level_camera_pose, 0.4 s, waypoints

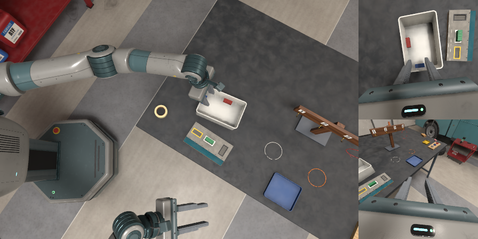R 72 790 -167, 82 57 2, 3 0 -100, 46. L 115 919 269, 28 95 -10, -41 3 -91, 45. Camera 978, -1 98 19, 100 1 0
R518697208582557502503500400046 L529730317528595490459503409045

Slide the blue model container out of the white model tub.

L528740317520598497459505409045
